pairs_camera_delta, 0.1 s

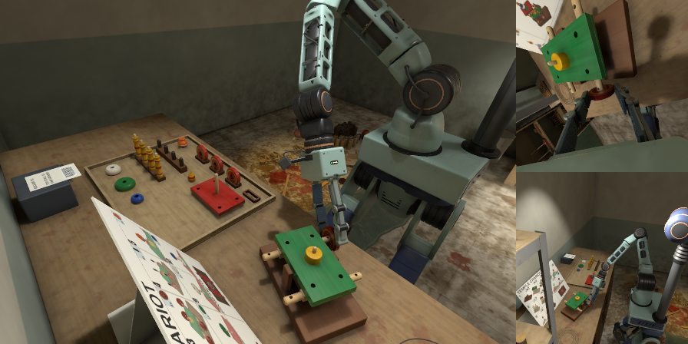R 162 132 634, 15 99 2, -33 3 94, 54. Base. Camera 535, 4 -82 -56

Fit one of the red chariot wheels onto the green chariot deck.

position x=-13 y=+2 z=-4 rotation rx=+0.0 ry=+0.0 rz=+0.1 grip=-10 | base forward=+0 left=+0 turn_left=+0.0
